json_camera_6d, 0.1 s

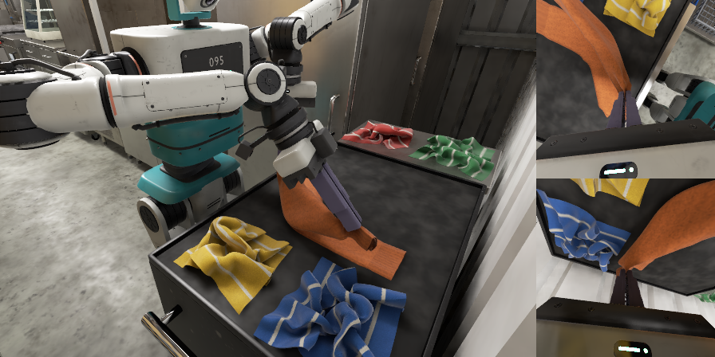R 138 70 493, 57 79 23, 36 -49 79, 3. L 37 -61 713, -1 89 47, -100 -5 8, 4. Base. Camera 1382, 0 -85 -53
{"right": {"position": [0.138, 0.070, 0.493], "rotation": [-0.737, 0.373, 0.563, 0.359, -0.491, 0.794], "gripper": 0.003}, "left": {"position": [0.037, -0.061, 0.713], "rotation": [-0.090, 0.463, -0.882, -0.996, -0.048, 0.077], "gripper": 0.004}, "base": [0.000, 0.000, 0.000]}

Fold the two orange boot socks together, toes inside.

{"right": {"position": [0.147, 0.077, 0.501], "rotation": [-0.737, 0.373, 0.563, 0.359, -0.489, 0.795], "gripper": 0.002}, "left": {"position": [0.046, -0.053, 0.722], "rotation": [-0.090, 0.462, -0.882, -0.996, -0.048, 0.076], "gripper": 0.000}, "base": [0.000, 0.000, 0.000]}
